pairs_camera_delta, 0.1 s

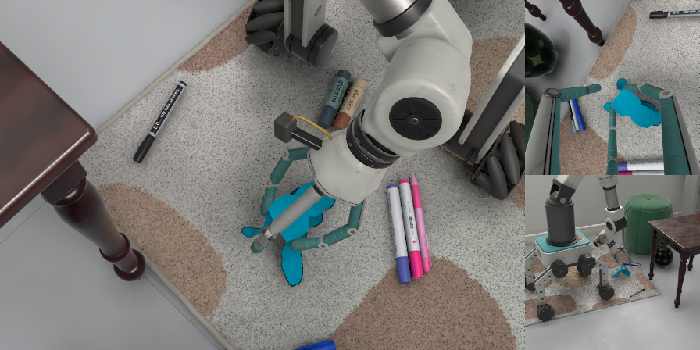R 15 70 865, -46 50 74, 60 -43 67, 49, tips 0 -32 199, 26 15 199, -27 15 199. Base. Camera 916, -2 -36 -93

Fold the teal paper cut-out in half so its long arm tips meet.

position x=+2 y=-2 z=+2 grip=-6 thumb thumb_x=+0 thumb_y=+3 thumb_z=+0 index index_x=-3 index_y=-1 index_z=+1 middle middle_x=+3 middle_y=-2 middle_z=+1 | base forward=+0 left=+0 turn_left=+0.0
